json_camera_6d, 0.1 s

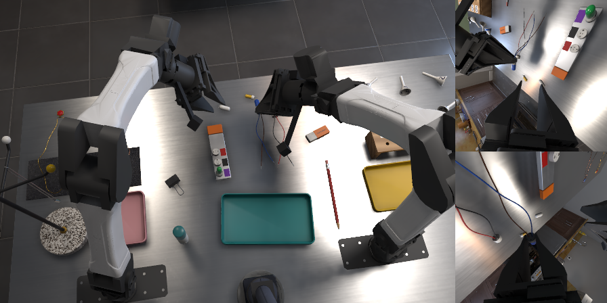R 83 -100 939, -60 -11 79, -78 -11 -61, 16. L -27 -107 894, 62 17 77, -75 41 52, 34. Camera 1751, 0 -39 -92
{"right": {"position": [0.083, -0.100, 0.939], "rotation": [-0.160, 0.987, 0.021, -0.784, -0.114, -0.611], "gripper": 0.016}, "left": {"position": [-0.027, -0.107, 0.894], "rotation": [0.227, 0.897, -0.378, -0.750, 0.409, 0.519], "gripper": 0.034}}

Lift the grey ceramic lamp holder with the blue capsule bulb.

{"right": {"position": [0.083, -0.099, 0.932], "rotation": [-0.191, 0.982, -0.007, -0.726, -0.146, -0.671], "gripper": 0.013}, "left": {"position": [0.004, -0.121, 0.906], "rotation": [0.242, 0.894, -0.377, -0.688, 0.432, 0.583], "gripper": 0.034}}
